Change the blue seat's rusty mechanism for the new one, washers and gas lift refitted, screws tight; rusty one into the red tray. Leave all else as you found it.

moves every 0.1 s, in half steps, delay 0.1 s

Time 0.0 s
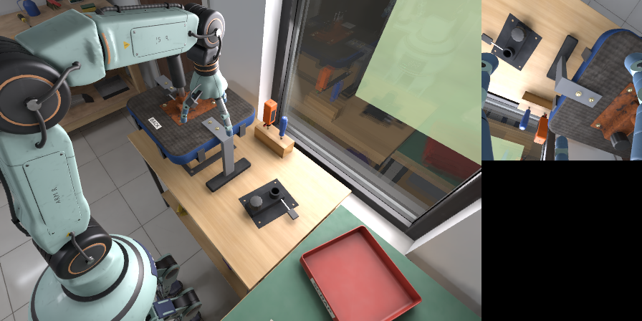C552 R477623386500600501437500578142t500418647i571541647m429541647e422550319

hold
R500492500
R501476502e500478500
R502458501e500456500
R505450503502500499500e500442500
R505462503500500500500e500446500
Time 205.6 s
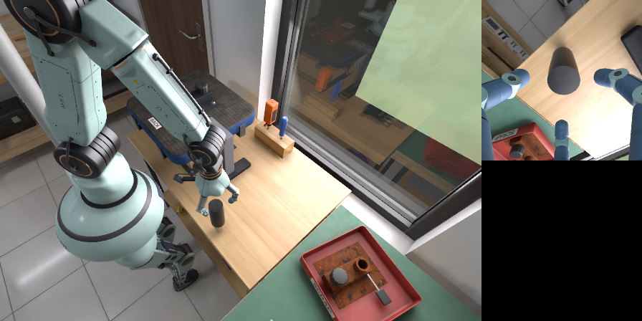C552 R478670342500600500550500587074t500455647i539523647m461523647e426538357

R501558504t500502500i498498500m502499500
R499558502t500514498i485491497m515491497
R498558501t500504500i497498500m503498500
R500550500t500508499i490494498m510494498
R500540500t500496501i505503501m495503501
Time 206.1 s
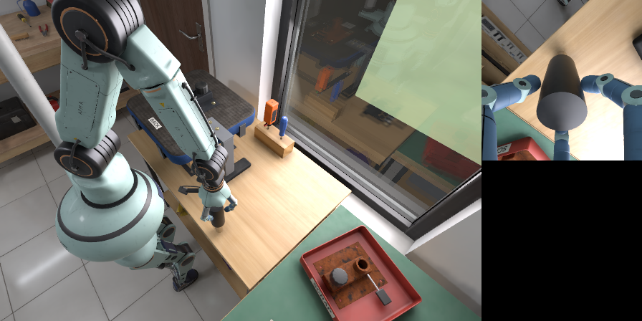C552 R478686343499600500550500587053t500464646i529517645m471517645e441545355

R500524500m495503501
Ri506504501
R500500500
Rt500504500i496498500m504498500
Ri496498500m504498500
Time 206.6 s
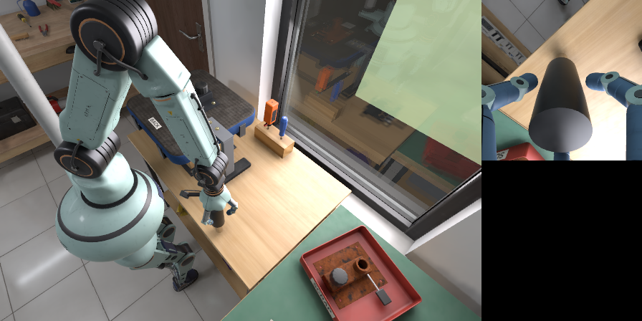C552 R478691343500600500550500587061t500462646i533519646m467519646e447548354

Rt500504500m504498500
Rt500504500i496498500m504498500
Rt500504500m504498500
Rt500504500i497498500m504498500
Rt500498500i497498500m504498500
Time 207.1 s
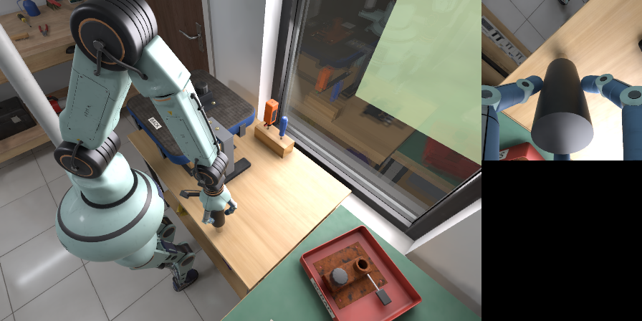C552 R478691343500600500550500587048t500468646i528517646m473516646e447548354

Rt500499500i500499500m500499500
Rt500511497i488493496m512493496
Rt500522492i475486488m524486488
Rt500528488i467481481m532482481
Rm531482481
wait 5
R502498501
hold
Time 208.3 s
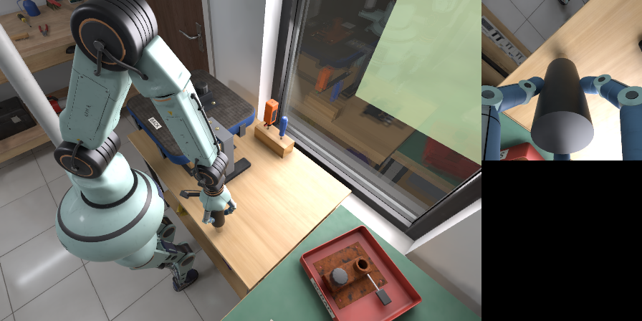C552 R478691343500600500550500587043t500470646i526515646m476514646e447548354

R500498500
hold
R500494500
R500474500
R499448504500498500500
R493424521500496500500
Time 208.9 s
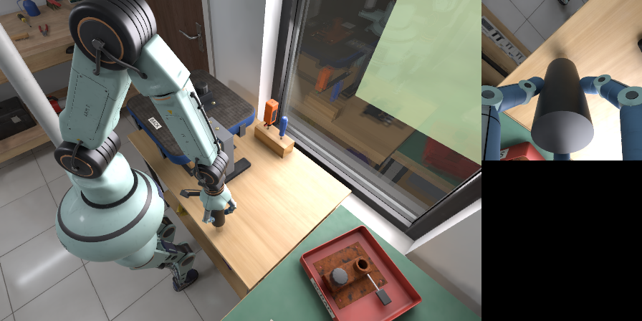C552 R478689343500600500550500587043t500470646i526515646m476514646e445547354

R489406541500494500500
R483402557500492500500
R481408566500490500500
R482414568501490502500
R482412569501490502500
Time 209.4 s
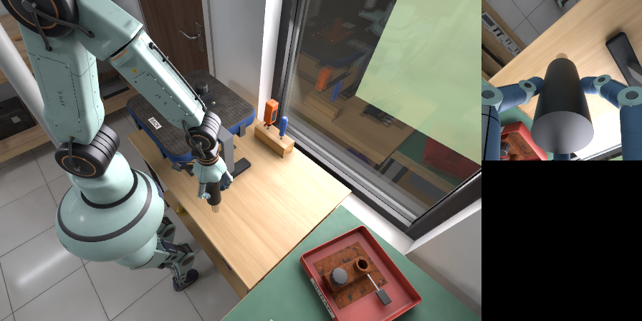C552 R475666355501600499544500590043t500470646i526516646m476514646e420537361

R480412570501490502500
R481412572502490501500
R483412571502490499500
R483412571502490499500
R481416572502490501500
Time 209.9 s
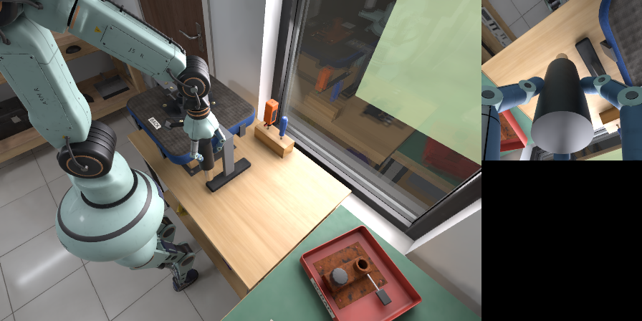C552 R470643374501600499536501593043t500470646i526516646m476514646e398534361

R478416577501490502500
R475422582501490502500m531484481
R472428585502488501500
R467438590502488501500
R464446595502490501500
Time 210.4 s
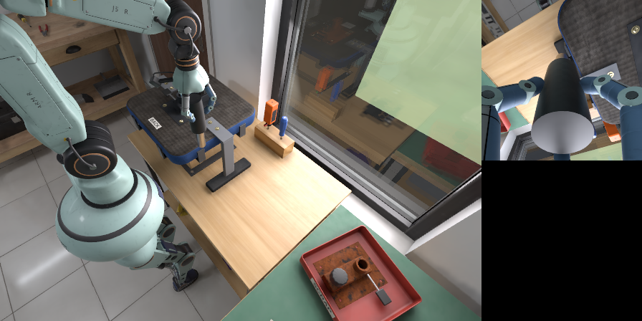C552 R463622394500600499527501596043t500470646i526516646m476514646e390534356

R464454600502490501500
R462460600501490502500
R458466601501490502500
R456470604502490501500
R456474604502488501500
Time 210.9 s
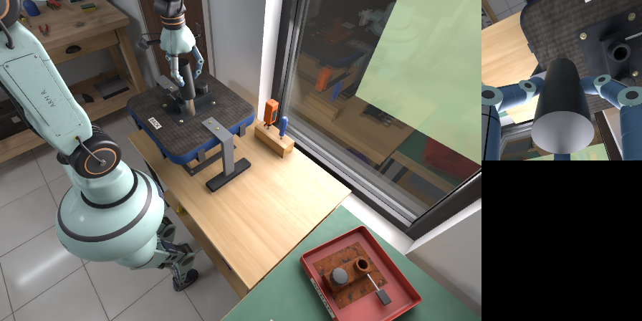C552 R453611420500600499518501598043t500470646i526516646m476515646e397534357

R458478601502490501500
R460484594502490501500
R468492578502492501500
R480510547
R491524519
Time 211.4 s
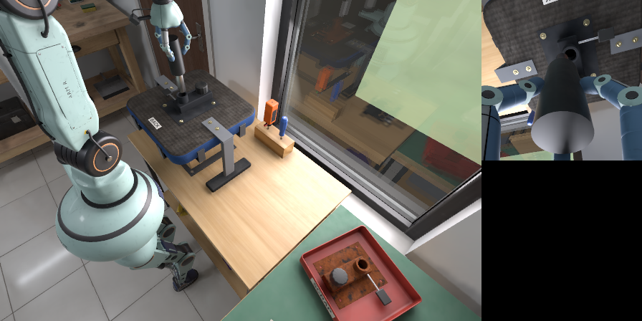C552 R443606445500600499509501600043t500470646i526516646m476515646e405535368

R497520505
hold
hold
hold
R499506498
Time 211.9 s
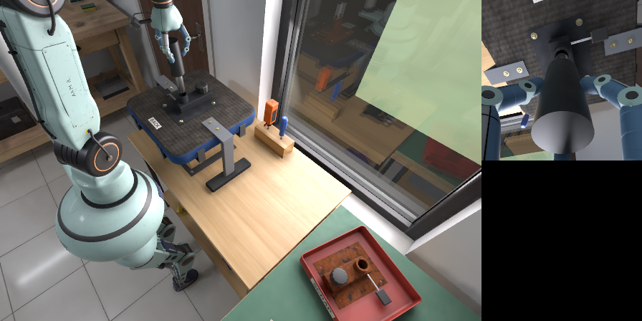C552 R442610448500600500508500600043t500470646i526516646m476515646e406535371

R498516499499498502500
R498518501
R500516500
R499508498
hold
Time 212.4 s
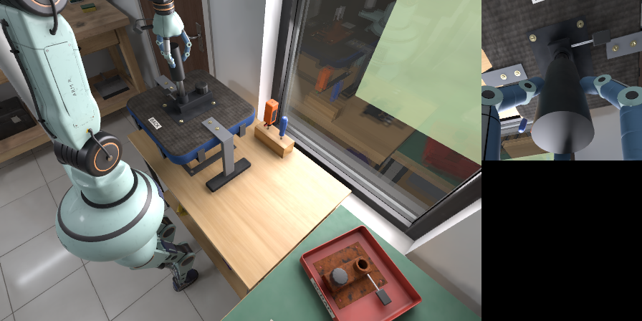C552 R441615448499600499508501600043t500470646i526516646m476515646e406535372

hold
hold
R500506500
R500516500
R500520500
R499520498
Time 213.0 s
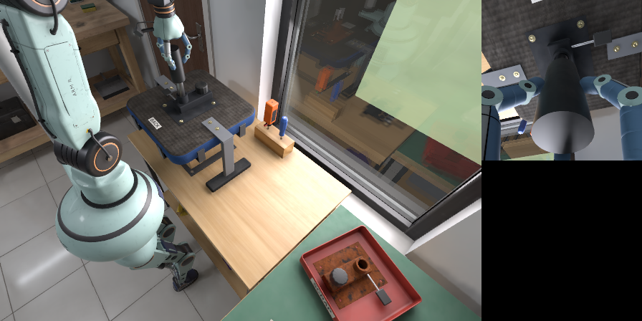C552 R441617448499600499508501600043t500470646i526516646m476515646e407535372

R499518498
R499514498
R500508500
hold
hold
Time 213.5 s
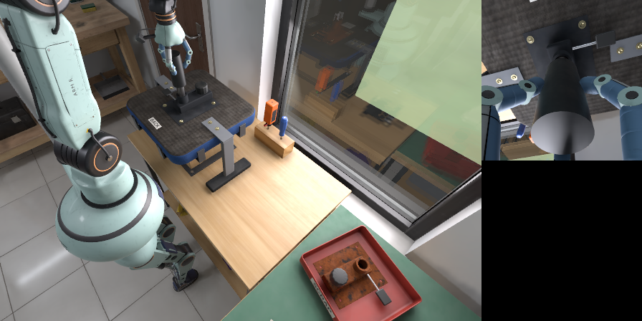C552 R441622448499600500508500600043t500470646i526515646m476514646e407535373

R500502500t500513495i483489493m517491493
R500494500t500501500i499500500m501500500
R500468500t500498500i502501500m498501500
R501438502t500496500i503502500m497502500
R500420500t500490500i508504500m490506500
R500418494500498500500t500488500i509505500m488506500
